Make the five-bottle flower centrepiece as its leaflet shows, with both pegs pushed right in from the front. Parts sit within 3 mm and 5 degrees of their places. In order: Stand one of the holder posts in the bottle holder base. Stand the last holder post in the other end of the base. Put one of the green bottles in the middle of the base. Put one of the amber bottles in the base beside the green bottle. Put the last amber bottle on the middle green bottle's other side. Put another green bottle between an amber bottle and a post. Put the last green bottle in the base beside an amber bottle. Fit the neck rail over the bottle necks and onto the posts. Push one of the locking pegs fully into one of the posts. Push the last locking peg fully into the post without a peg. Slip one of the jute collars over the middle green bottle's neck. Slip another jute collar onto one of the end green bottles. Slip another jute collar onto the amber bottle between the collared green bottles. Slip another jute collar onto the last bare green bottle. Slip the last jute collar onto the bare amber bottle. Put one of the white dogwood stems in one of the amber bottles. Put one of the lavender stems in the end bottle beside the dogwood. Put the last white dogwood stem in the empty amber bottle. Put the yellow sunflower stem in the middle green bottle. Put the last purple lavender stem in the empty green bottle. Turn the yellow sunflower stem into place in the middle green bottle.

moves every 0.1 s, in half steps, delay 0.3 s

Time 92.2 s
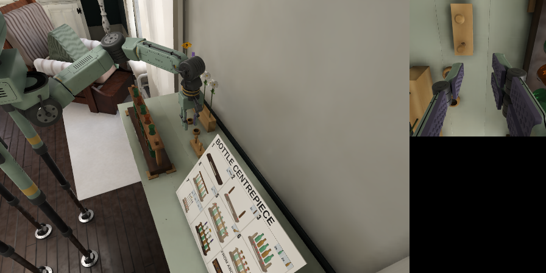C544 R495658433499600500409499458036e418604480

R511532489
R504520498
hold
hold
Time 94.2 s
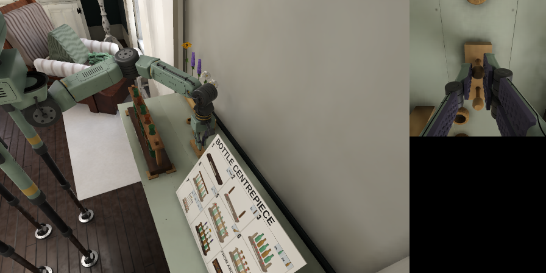C544 R506677425500600500409500458014e429615472

R502438504521574488500e488462497
R504444504527578488500e488464497
R504450502530578492500e492476497
R504456502532576496500e496494500
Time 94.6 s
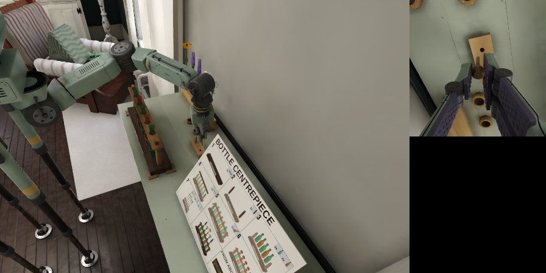C544 R506664425507599507401508488014e427608471

R504458502534574498500e496490498
R504458502536574499500e492478497
R502458502538574501500e496488498
R502460502540570503500e498492498
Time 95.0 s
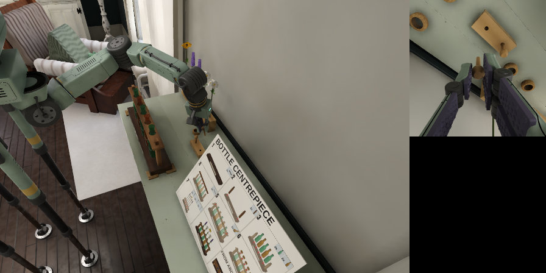C544 R507653426521596521411510545014e425603471

R504460504545570507500e494480494
R504458504547568509500e495482492
R502458502549566511500e498488494
R502460502549562513500e498488494
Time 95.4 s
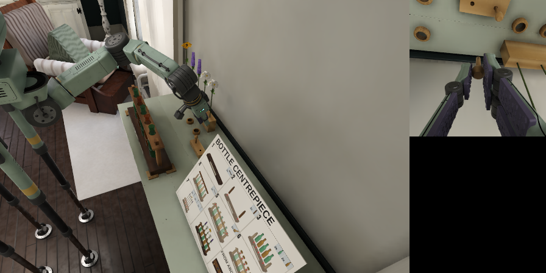C544 R508645426534588533446490584014e424600471

R504458502553562516500e502492494
R504456502555560518500
R504454502557556518500e497486492
R502448502560554520500e493478490
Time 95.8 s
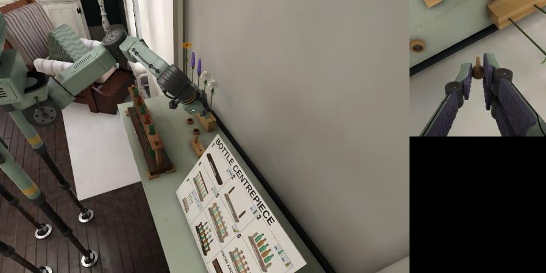C544 R508636427545578544492455589014e423596470

R502446502560550522500e497488492
R504444502558546522500e495484492
R504450502547534519500e500490494
R502462502531520512500e502498496
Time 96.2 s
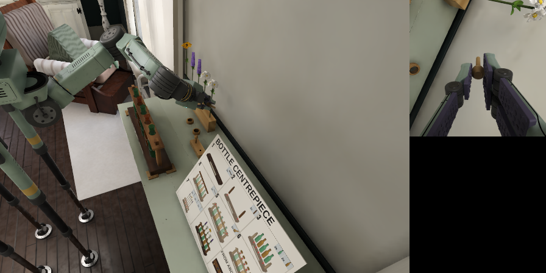C544 R509626427555565553531425558014e423593468

R500478502517510507500e502504500
hold
hold
hold
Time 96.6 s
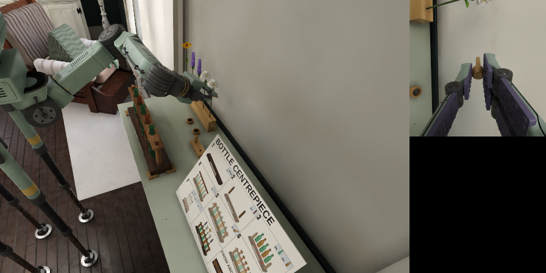C544 R509616427560555558550417525014e423591467

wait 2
B493501500
B481503500
B466506500
B454509501
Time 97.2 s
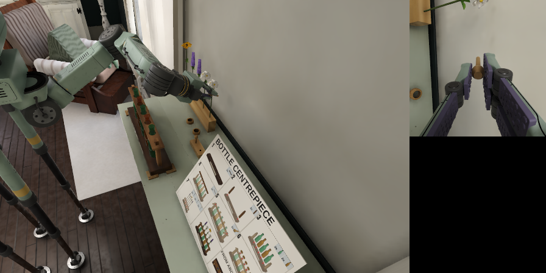C544 R509616428560554559551417524014e423592467

B444511501
B440511501
B438511501
B442511501
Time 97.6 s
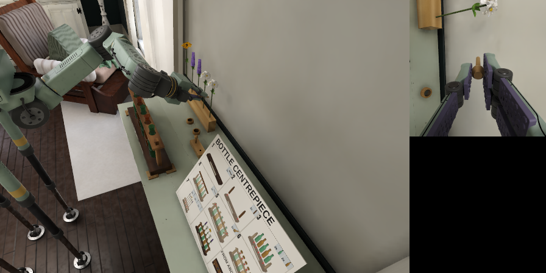C544 R498616425560554559551417524014e411592463

B446510500
B454509500
B467506500
B481504500
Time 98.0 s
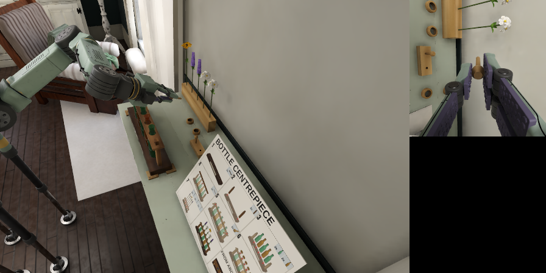C544 R472616419560554559551417524014e385592458

R506506502
hold
hold
hold
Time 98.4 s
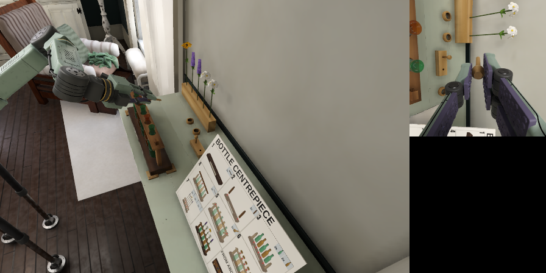C544 R457615415560554559551417524014e370592454

hold
hold
hold
R493516490508508503500
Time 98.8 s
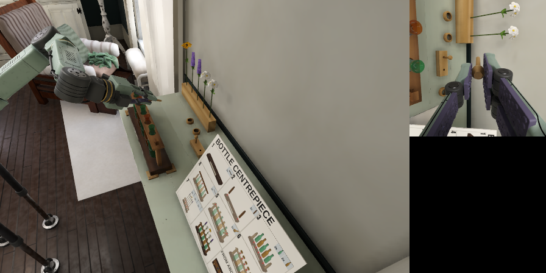C544 R457616415560554559551417524014e371592454

R485534479518518505500
R478552469535530510500
R474560466547538513500e506516506
R474560464555540516500e510518501
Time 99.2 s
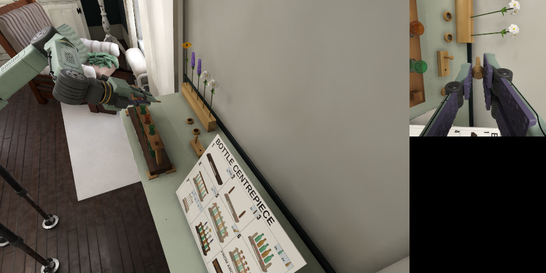C544 R456618414561553559553417519014e370592454

R476556466557540516500e514522499
R478550467561538514500e510506493
R478550469563536514500e513506487
R478550469565530512500e520506477
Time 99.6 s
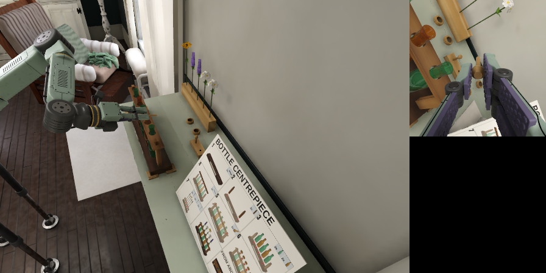C544 R451630407573539557560424476014e371594455

R478550469565528512500e526516472
R476554466569524511500e534516462
R476558466567522510500
R482558467557516506500
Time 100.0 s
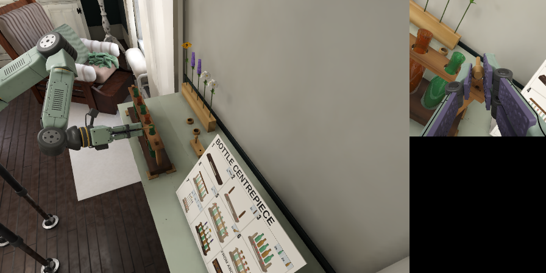C544 R447639401582523552555447435014e374596452

R490550477542510503500
R505534490526506502500
R516516501512502503500e506514498
R514504505504500502500e501512510
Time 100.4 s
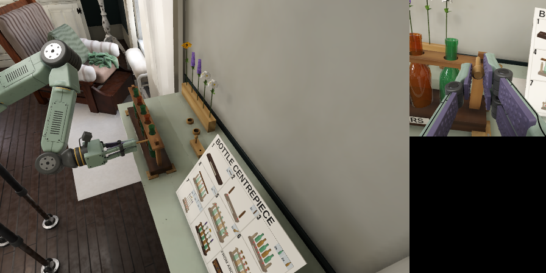C544 R442651394589505544545487411014e381598442

hold
hold
hold
R502500502
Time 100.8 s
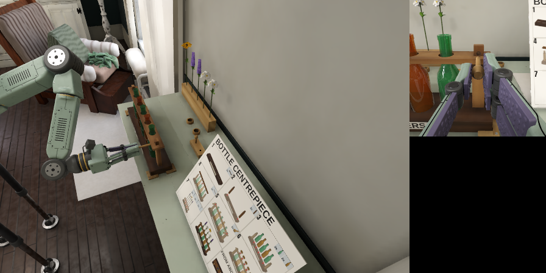C544 R444655393590500543543500410014e384601439

R506500502
R510498503e499504508
R512498503e499506510
R512498505e499506510
R510500505e499508510
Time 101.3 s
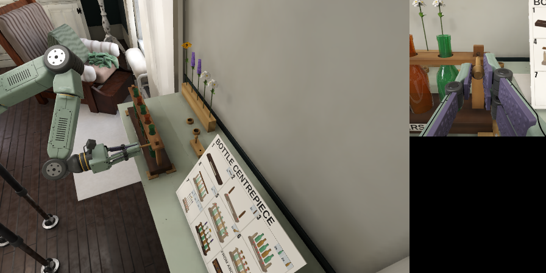C544 R445655393590500543543500410014e384601439

R510500505e499508510
R510500503e499510510
R510500503e499508510
R510500505
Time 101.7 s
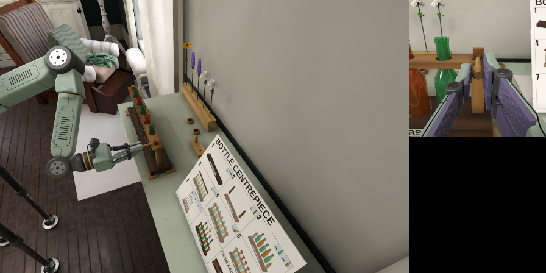C544 R447655395590500543543500410014e384602441

R510500505
R510500505
R510500505
R510500505
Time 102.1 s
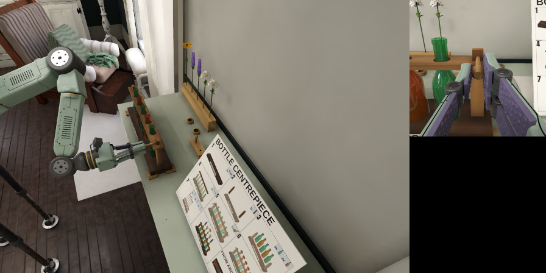C544 R449655395591500543543500409014e383604443

R510500505
R510500505
R512500505500502500512
R510500503
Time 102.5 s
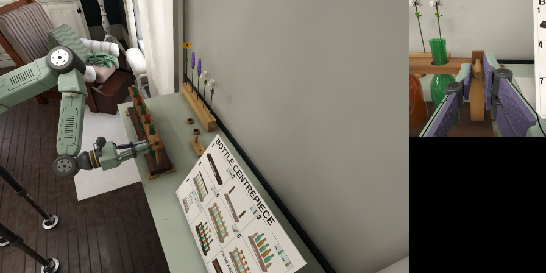C544 R452655396590500543543500410014e383604444

R506500502500500500500
hold
hold
R498500498
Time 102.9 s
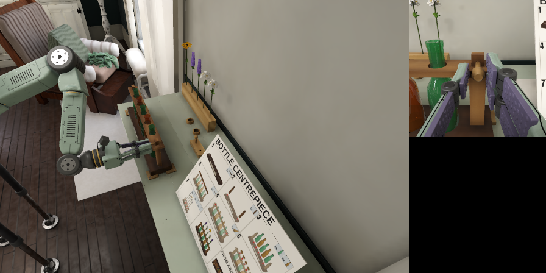C544 R454655397591500542542500409025e383604444

R486500493
R475500488
R475500486
R481500485
R495500478
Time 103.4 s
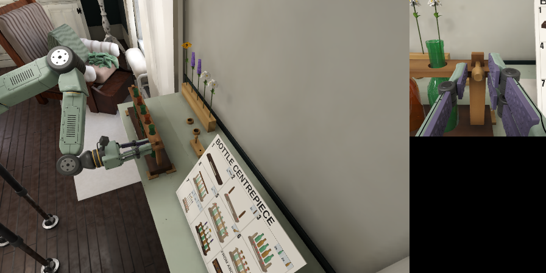C544 R453655397591500542542500409026e383604444

R506498476
R513498483
R514500493
R514500501
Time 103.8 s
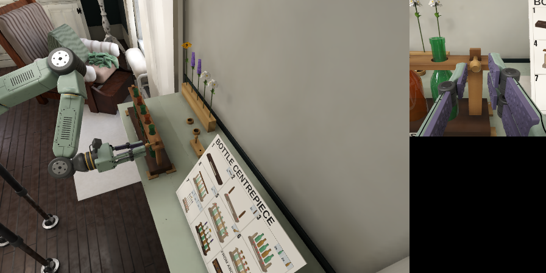C544 R449655393591500542542500409026e384605442

R512500505
R508500505
R504500504
R502500502
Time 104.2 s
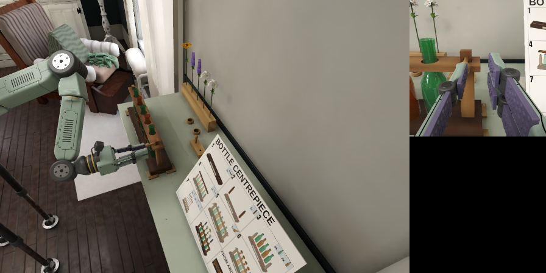C544 R452655391591500542542500409026e385606440

hold
hold
hold
R483498491
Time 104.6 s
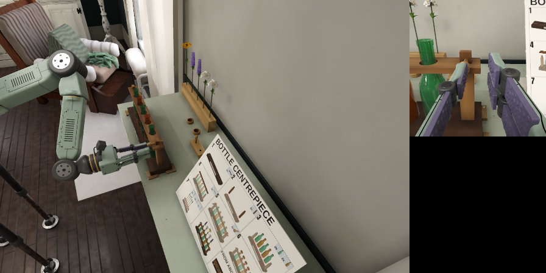C544 R453655392591500542542500409026e385606441

R469494484498500504510
R477476487497500508500e490476503
R498456500495500514500e477468518
R521442511489500523500e465480550
